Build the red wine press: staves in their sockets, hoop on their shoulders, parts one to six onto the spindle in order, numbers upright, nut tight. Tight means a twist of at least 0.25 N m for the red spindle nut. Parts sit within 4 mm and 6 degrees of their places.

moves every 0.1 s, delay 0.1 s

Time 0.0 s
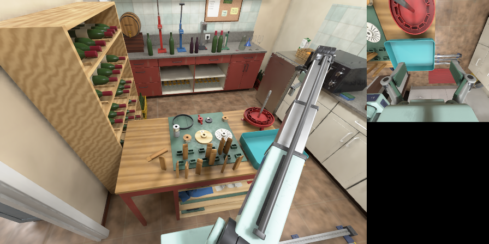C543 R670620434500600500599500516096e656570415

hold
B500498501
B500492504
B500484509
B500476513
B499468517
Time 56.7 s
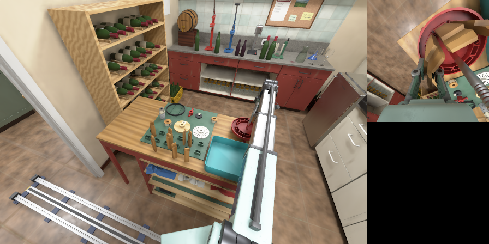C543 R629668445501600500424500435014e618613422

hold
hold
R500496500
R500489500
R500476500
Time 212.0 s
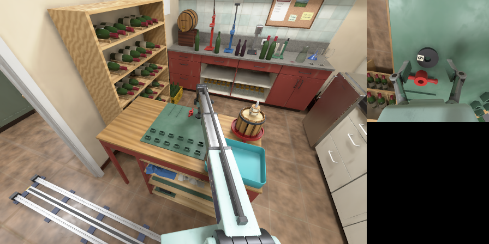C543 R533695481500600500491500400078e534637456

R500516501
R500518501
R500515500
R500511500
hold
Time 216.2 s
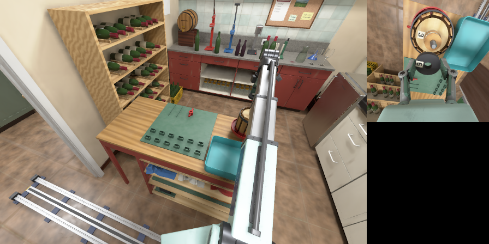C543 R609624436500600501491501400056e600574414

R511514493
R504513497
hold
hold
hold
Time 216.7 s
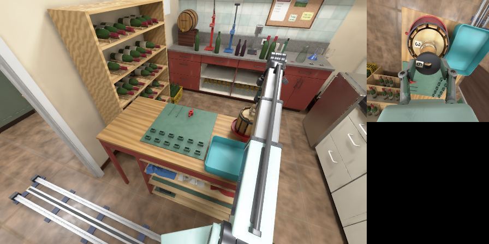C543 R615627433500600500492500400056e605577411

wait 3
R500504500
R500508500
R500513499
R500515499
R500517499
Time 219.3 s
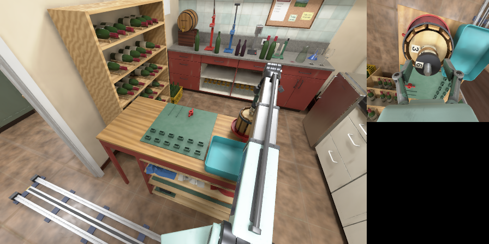C543 R615639433500600500491500400072e605588410

R487473507500496500500
R474481515500491500500
R460498523500486500500
R448515530500481500488
R440527534500479500500
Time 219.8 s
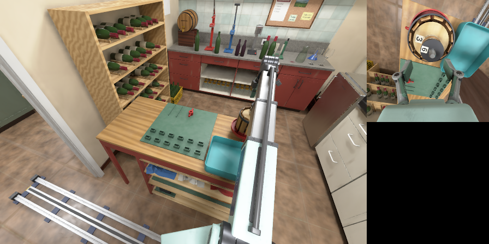C543 R608632437500600501500501400072e599581414

R436532536500478500500
R434534537500477500500
R434534538500477500500
R434534537500477500500
R434534537500477501500
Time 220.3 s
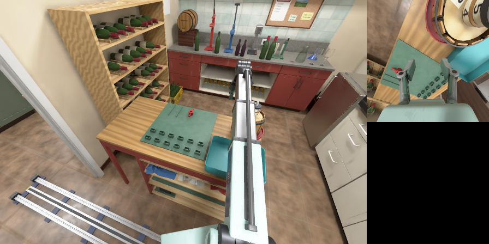C543 R581644452501600500532500405060e576592428

R434535537500477501500
R434534537500477501500
R434535537500477500500
R434534537500476500500
R434534537500476500500
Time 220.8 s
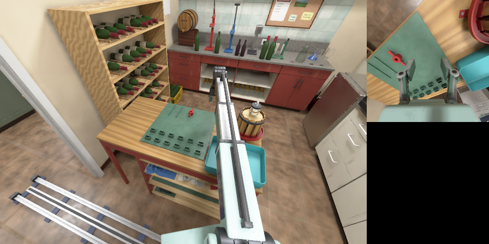C543 R553659468500600500562500421060e551605443

R435534537501477501500
R435536536501478501500
R442541533500480501500
R452548527500483500500
R468548518500488500500
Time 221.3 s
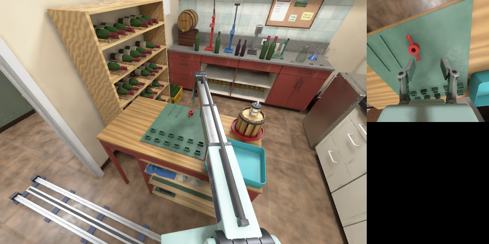C543 R526674483500600500584500446060e527618458

R483540509
R493526504
R498513501
hold
hold
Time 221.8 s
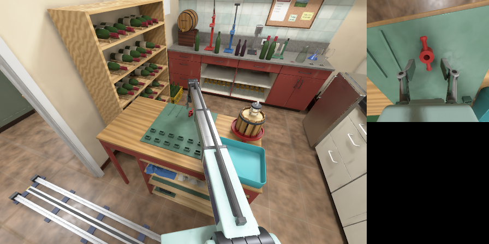C543 R517689487500600500590500456060e520632463

hold
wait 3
R500505501500497500500
R499509502500494500500
R499517502500492500500
R498521502500492500500
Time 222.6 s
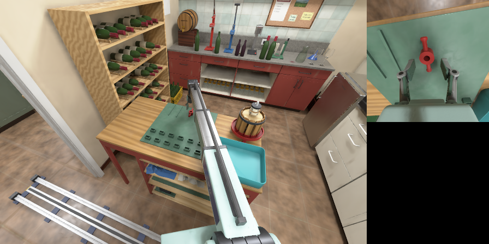C543 R517690488500600500590500457060e520633463

R499521501500494500500
R499517501
R500512500
R500509500
hold
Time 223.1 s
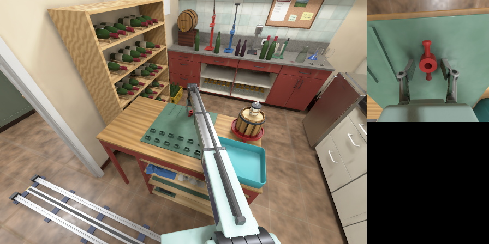C543 R517699488500600500594500465060e519640463

hold
hold
R500500500500500500460
R500500500500500500460
R500500500500500500460
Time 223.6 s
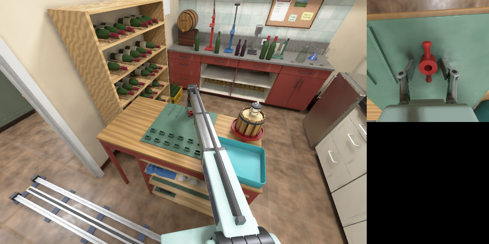C543 R517700488500600500594500465060e519641463

R500500500500500500460
R500500500500500500490
R500500500500500500490
R500500500500500500490
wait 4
R500492500
R501483499500499500500
R506465497500495500500
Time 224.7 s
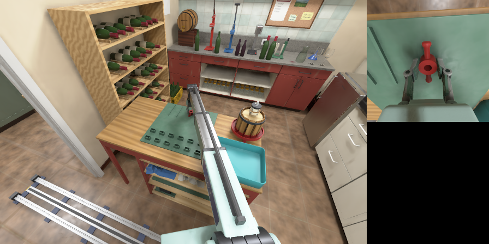C543 R517700488500600500594500465039e519641463

R513451492500490500500
R525445486500479500500
R536447478500470500500
R545454474500463500500
R549460472500461500500
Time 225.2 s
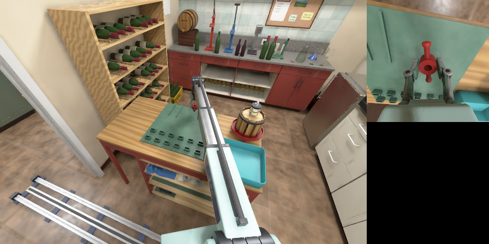C543 R526680483500600500600500490039e526625459

R549462472500460500500
R548463472500460500500
R548463472500460500500
R548463472499460499500
R549463472500460499500
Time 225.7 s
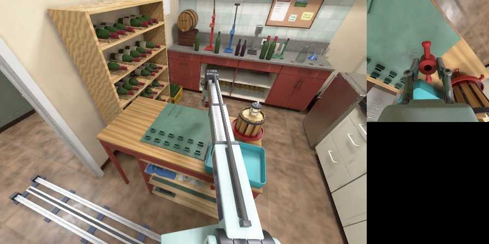C543 R547664471499600500588501547039e544610447

R549463472500460499500
R549463472500460500500
R548464472499459500500
R548463472499459500500
R549463472500460499500
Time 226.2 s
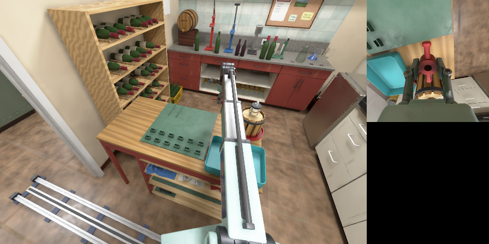C543 R567648460499600500547500588039e562597436

R549463472500460499500
R548464472500460500500
R548463472500459500500
R548463472500460500500
R548463472500460500500
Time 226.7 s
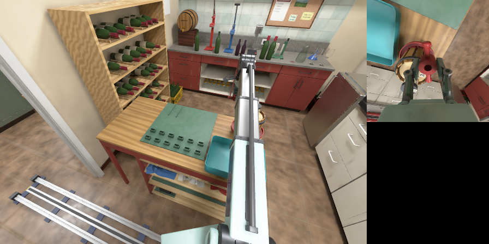C543 R588633448499600500490500599039e580584426

R548464472499460499500
R548466472499460499500
R547471473500461499500
R540486477500467500500
R531504483500474500500
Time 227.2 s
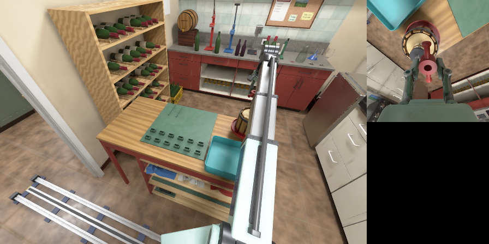C543 R608619436500600500437500578039e598571415

R519516490500484500500
R509520495500491500500
R504514498
R501507499
hold
